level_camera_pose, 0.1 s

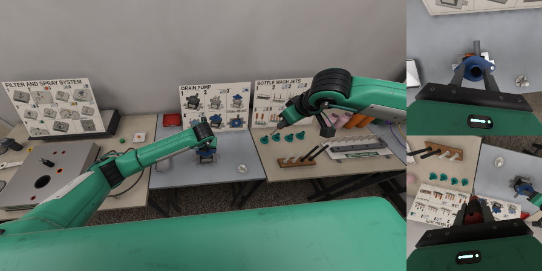R 304 406 367, 5 94 34, -89 20 -41, 33. L 11 649 415, 5 95 30, 99 0 -17, 44. Base. Head -5 53. Camera 1622, 0 80 60, 100 0 0
R576601342505594534411520459033 L503662354505595530599500483044 B500500500 E500500

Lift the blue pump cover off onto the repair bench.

R576601342505594534411520459000 L503664354506595531599500483044 E499499
